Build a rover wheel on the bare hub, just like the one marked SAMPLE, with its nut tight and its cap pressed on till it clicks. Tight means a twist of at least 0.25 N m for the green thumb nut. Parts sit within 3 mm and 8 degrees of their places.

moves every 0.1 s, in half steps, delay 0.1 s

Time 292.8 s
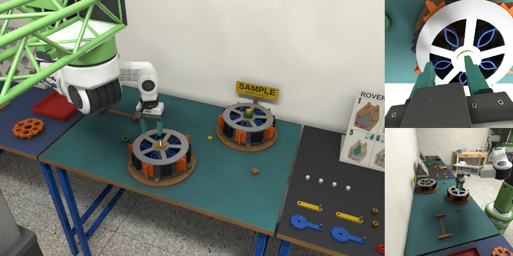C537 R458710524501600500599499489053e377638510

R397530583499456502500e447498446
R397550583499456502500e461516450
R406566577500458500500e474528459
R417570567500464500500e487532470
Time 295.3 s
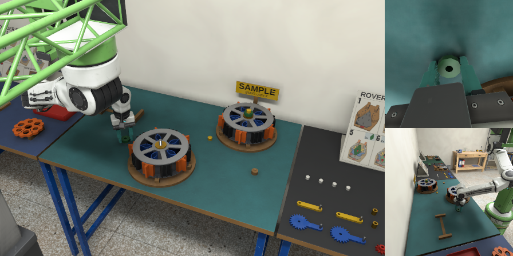C537 R428743549500600500594500534038e371652497

hold
R500484500
R501464498
R510436492500496500500
R524414482500490500500e483460503
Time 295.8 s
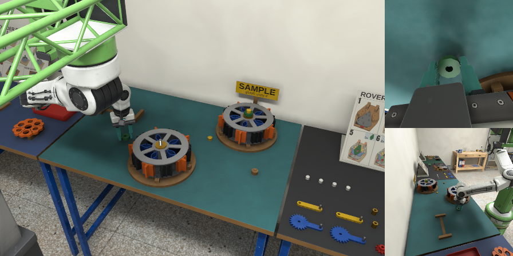C537 R428736548500600500594500535038e370649497

R547402462500480500500e487458508
R568400444500468500500e497470512
R585404429498460499500e512482522
R595414421498456499500e527494535
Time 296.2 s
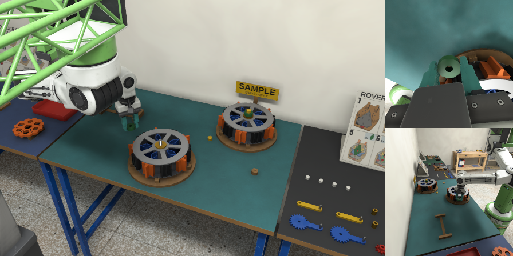C537 R441715537500600500584500554038e369642500

R600440418498454499500e543512543
R600468418500454500500
R593492425500458500500
R579506435498464499500
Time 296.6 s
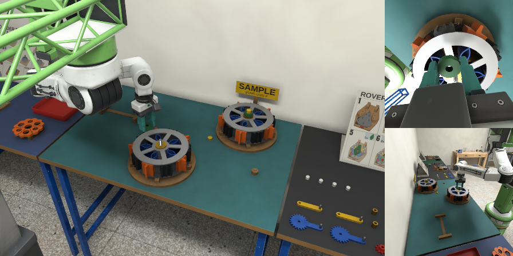C537 R462707520500600501563500578038e380648509

R557514454498474499500e551538521
R536518471500484500500
R516514487500492500500
hold
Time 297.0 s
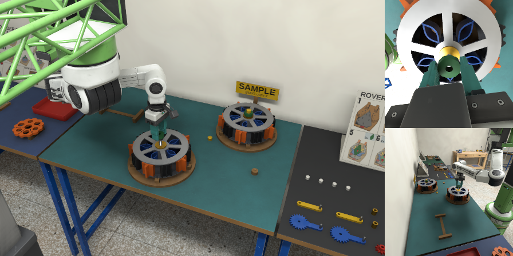C537 R470710513500600500552500586038e388654512

R500500500
hold
R500500500
R500504500
R500510500
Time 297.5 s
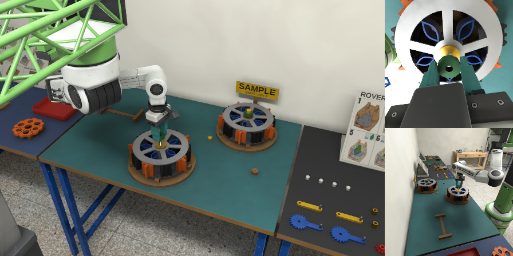C537 R470711513500600500551500586038e388655512

R500512500
R500512500
hold
hold
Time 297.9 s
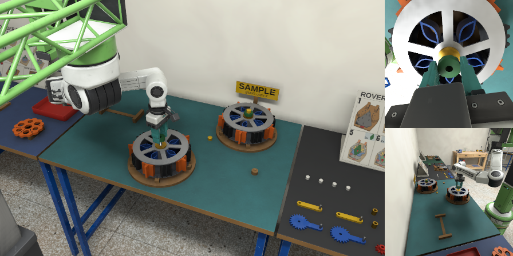C537 R470713513500600500551500586038e388656511

R501500498
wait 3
R500506500
R500512500
R500514500
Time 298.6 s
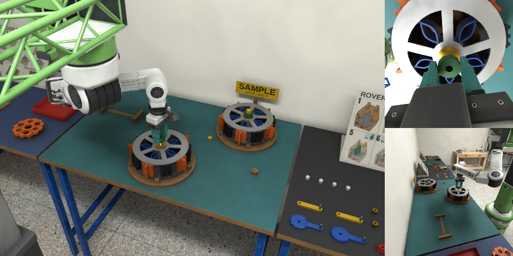C537 R470714513500600500551500586038e388656510

R500514500
R500510500
R500506500
R500502500
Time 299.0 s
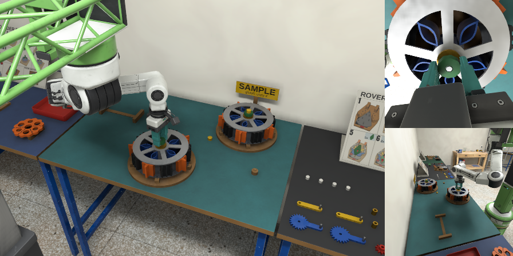C537 R470717513500600500551500586038e388657510

hold
hold
R500502500500544500500e502472518
R500502500500590500500
R500502500500610500500
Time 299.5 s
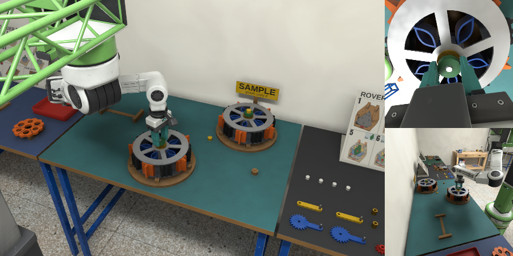C537 R470717513500600500568500573038e388655511

R500502500500612500500e510442533
R500502500500612500500
R500502500500612500500
R500502500500612500500e517448528
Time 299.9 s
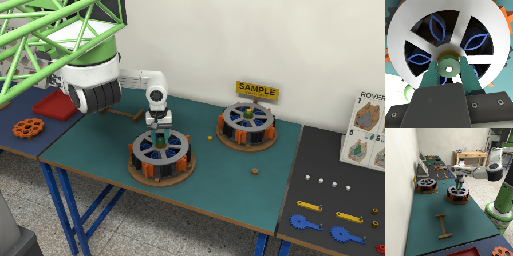C537 R470717513500600500600500491038e390641519

R500502500500612500500
R500502500500612500500e519448525
R500502500500612500500
R500502500500612500500e513470513
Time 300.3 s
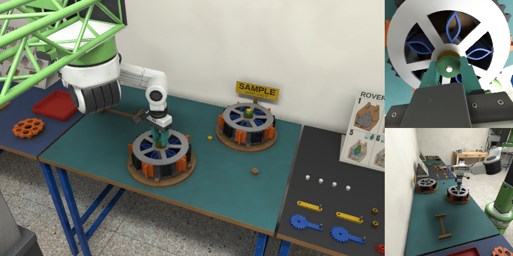C537 R470717513500600500562500421038e394630524

R500502500500612500500e506488506
R500502500500612500500e502500501
R500502500500612500500e503496502
R500502500500612500500e497506498
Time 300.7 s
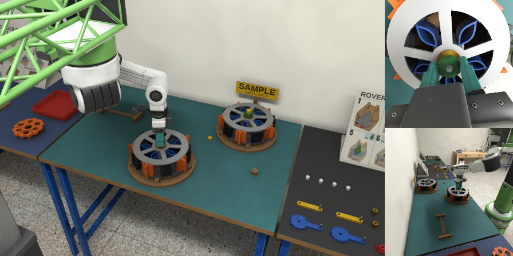C537 R470717513500600500485500401038e395628525

R500502500500612500500
R500502500498610499500e498502499
R500502500498610499500e498508496
R500502500500612500500e498512496
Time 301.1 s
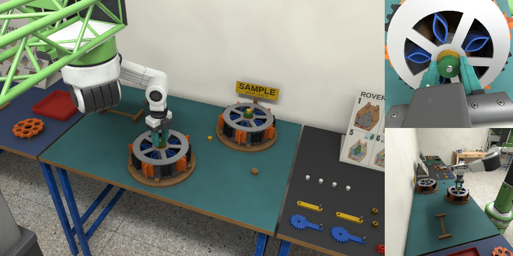C537 R470717513500600500418500443038e394628525

R500502500500612500500e500502500
R500502500500612500500e500502500
R500502500500612500500e498504499
R500502500500612500500e500500500
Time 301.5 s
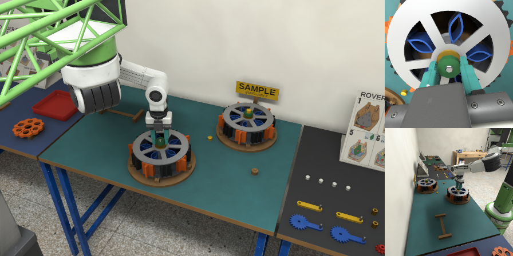C537 R470717513500600500402500521038e394628525

R500502500500610500500e500502500
R500502500500610500500e500502500
R500502500500604500500e502500501
R500502500500568500500
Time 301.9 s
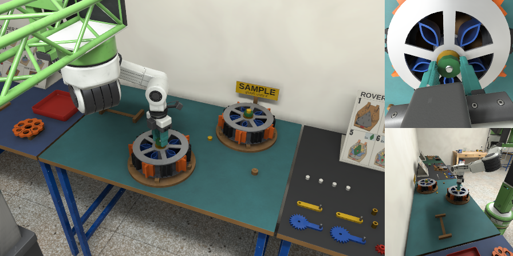C537 R470717513500600500439500579038e394628525

hold
hold
hold
R500500500500500500500
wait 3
R500500500500500500510
R500500500500500500506
hold
hold
